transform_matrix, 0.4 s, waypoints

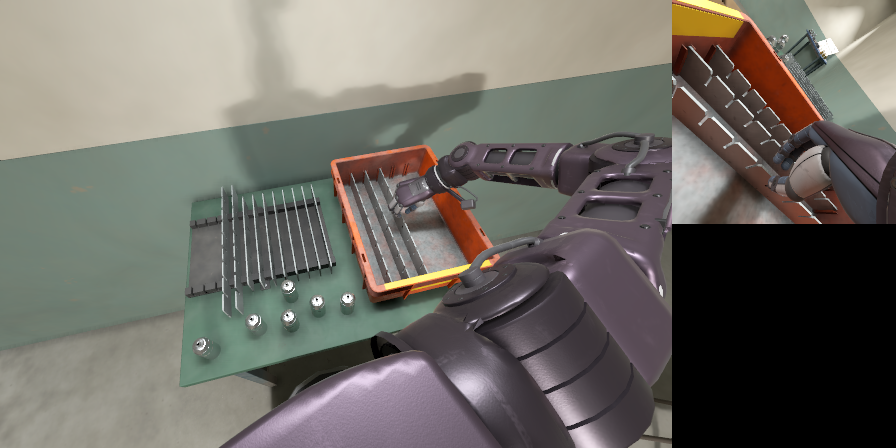R 371 -419 87, 18 -7 -98, 37 93 0, 14, tips 12 26 105, 20 52 105, 6 53 105, -8 34 55, -18 33 50. Base. Head -33 56. Camera 110 -43 659, 47 -30 -83, -55 -84 0
matrix: -0.910 0.374 0.176 0.371 0.368 0.927 -0.068 -0.419 -0.189 0.003 -0.982 0.087; gripper: 0.014; thumb: 0.012 0.026 0.105; index: 0.020 0.052 0.105; middle: 0.006 0.053 0.105; ring: -0.008 0.034 0.055; little: -0.018 0.033 0.050
base: 0.000 0.000 0.000
head: -0.579 0.976

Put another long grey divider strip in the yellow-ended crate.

matrix: -0.910 0.375 0.178 0.388 0.369 0.927 -0.069 -0.382 -0.191 0.003 -0.982 0.160; little: -0.017 0.033 0.050
head: -0.576 0.976
